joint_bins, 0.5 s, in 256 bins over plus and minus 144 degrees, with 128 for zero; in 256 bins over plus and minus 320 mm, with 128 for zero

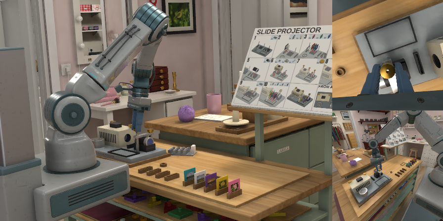R joints 22 47 57 104 -36 60 -109, 505 170 133, -16 6 -98, 36 93 0, 25. Torso joints 510. Base. Camera -792 -1128 505, 74 65 -17, 65 -75 -5

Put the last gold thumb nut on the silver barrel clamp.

128 129 127 128 127 127 128 35 128 128 128 128
